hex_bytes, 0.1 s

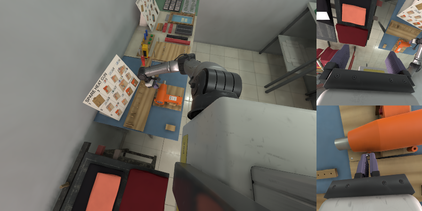R -18 783 480, 56 82 -13, -23 0 -97, 8. L -310 190 -121, 0 100 0, 17 0 98, 94. Base. Head -80 69. Camera 1710, 0 93 36, 100 0 0

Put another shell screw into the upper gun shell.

7FA807801800800800F1D800800800800800800000800800800800800
